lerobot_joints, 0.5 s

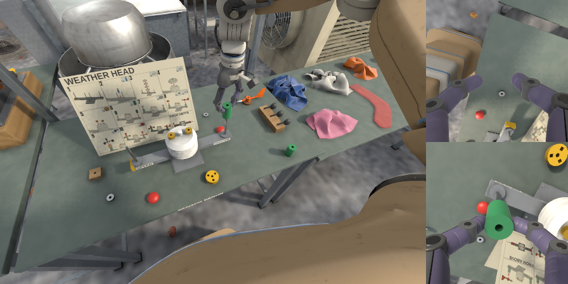R joints 115 17 -123 78 -70 28 39, 464 -230 214, 0 0 -100, -34 94 0, 26, tips 0 -19 145, 0 23 146. L joints 146 58 -137 118 -81 25 -20, 317 414 265, 0 0 -100, 94 34 0, 33, tips 0 25 146, 0 -24 146. Torso joints 599. Base. Camera 85 -26 599, 55 -22 -81, -37 -93 0
{"right_j1.pos": 115.2, "right_j2.pos": 17.5, "right_j3.pos": -122.8, "right_j4.pos": 78.0, "right_j5.pos": -70.3, "right_j6.pos": 28.3, "right_j7.pos": 38.9, "right_grip.pos": 20, "right_thumb_x.pos": 0.0, "right_thumb_y.pos": -19.2, "right_thumb_z.pos": 145.3, "right_index_x.pos": 0.0, "right_index_y.pos": 22.9, "right_index_z.pos": 145.7, "left_j1.pos": 146.3, "left_j2.pos": 58.1, "left_j3.pos": -136.9, "left_j4.pos": 117.5, "left_j5.pos": -81.2, "left_j6.pos": 24.6, "left_j7.pos": -20.1, "left_grip.pos": 26, "left_thumb_x.pos": 0.0, "left_thumb_y.pos": 25.0, "left_thumb_z.pos": 146.0, "left_index_x.pos": 0.0, "left_index_y.pos": -24.4, "left_index_z.pos": 146.4, "t1.pos": 598.6, "forward.pos": 0.0, "left.pos": 0.0, "turn_left.pos": 0.0}

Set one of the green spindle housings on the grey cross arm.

{"right_j1.pos": 112.5, "right_j2.pos": 17.9, "right_j3.pos": -122.9, "right_j4.pos": 78.3, "right_j5.pos": -68.6, "right_j6.pos": 25.8, "right_j7.pos": 39.5, "right_grip.pos": 9, "right_thumb_x.pos": 0.0, "right_thumb_y.pos": 0.7, "right_thumb_z.pos": 137.1, "right_index_x.pos": 0.0, "right_index_y.pos": -8.9, "right_index_z.pos": 130.9, "left_j1.pos": 146.3, "left_j2.pos": 58.1, "left_j3.pos": -136.9, "left_j4.pos": 117.5, "left_j5.pos": -81.1, "left_j6.pos": 24.6, "left_j7.pos": -20.1, "left_grip.pos": 26, "left_thumb_x.pos": 0.0, "left_thumb_y.pos": 25.0, "left_thumb_z.pos": 146.0, "left_index_x.pos": 0.0, "left_index_y.pos": -24.4, "left_index_z.pos": 146.4, "t1.pos": 598.6, "forward.pos": 0.0, "left.pos": 0.1, "turn_left.pos": 0.0}
